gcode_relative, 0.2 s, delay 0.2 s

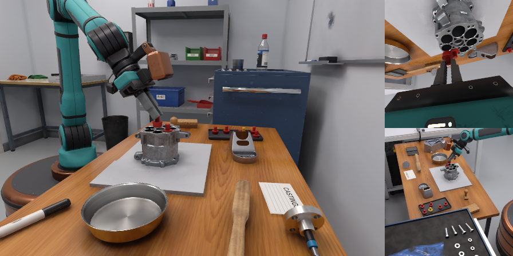R 642 -452 156, 58 -7 -81, 12 99 0, 11. Camera 835 -1044 287, -15 95 -27, 99 16 1

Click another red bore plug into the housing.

G91 G1 X0.2 Y-0.1 Z-7.7 A0.0 B0.0 C0.0 S0.1
